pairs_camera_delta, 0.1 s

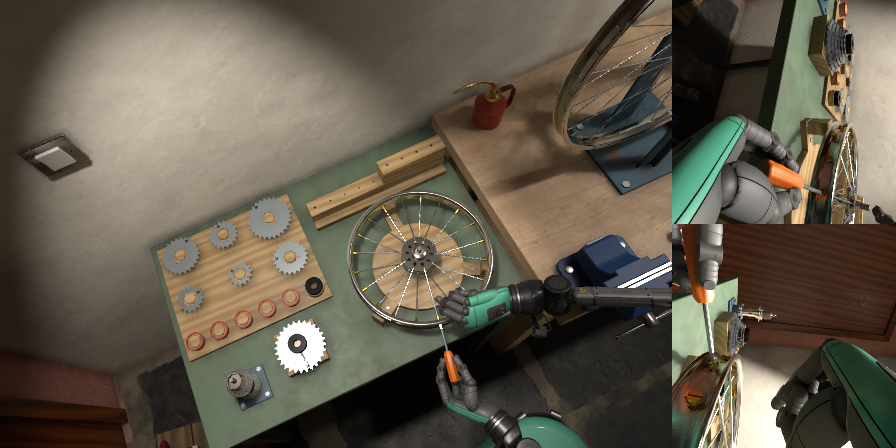R 219 156 1038, -71 -26 66, -67 56 -50, 0, tips 21 44 80, 17 48 125, 6 44 75, -10 40 66, -23 39 60. L 246 298 1072, -23 -94 25, 70 -33 -63, 11, tips 15 -32 124, 24 -58 125, 6 -58 125, -10 -43 56, -22 -42 50. Base. Camera 1181, -11 -39 -91

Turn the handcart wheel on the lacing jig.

R: position x=+0 y=+0 z=+0 thumb thumb_x=+0 thumb_y=+0 thumb_z=+0 index index_x=+0 index_y=+0 index_z=+0 middle middle_x=+0 middle_y=+0 middle_z=+0 ring ring_x=+0 ring_y=+0 ring_z=+1 little little_x=+0 little_y=+0 little_z=+0 | L: position x=+1 y=+6 z=-1 rotation rx=+0.9 ry=+2.5 rz=-0.6 grip=-11 thumb thumb_x=+2 thumb_y=-19 thumb_z=-6 index index_x=-3 index_y=+13 index_z=-5 middle middle_x=+0 middle_y=+5 middle_z=-2 ring ring_x=+0 ring_y=+0 ring_z=+0 little little_x=+0 little_y=+0 little_z=+0 | base forward=+0 left=+0 turn_left=+0.0
